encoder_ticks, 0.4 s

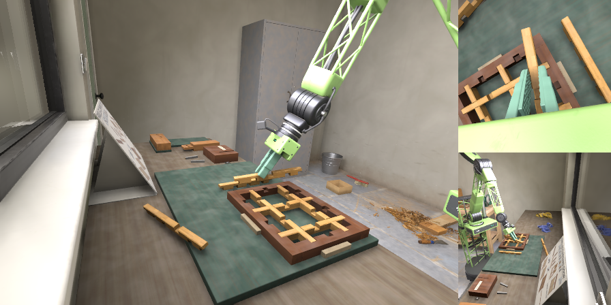R joints 7 33 126 129 15 33, 802 -38 99, 51 14 -85, 24 -97 -2, 14. Torso joints 627. Base. Camera 859 613 365, 5 -96 -29, -100 -6 5
2125,2427,3484,3519,2221,2422,14,627,0,0,2048

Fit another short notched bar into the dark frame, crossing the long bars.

2149,2450,3529,3478,2358,2274,0,627,0,0,2048
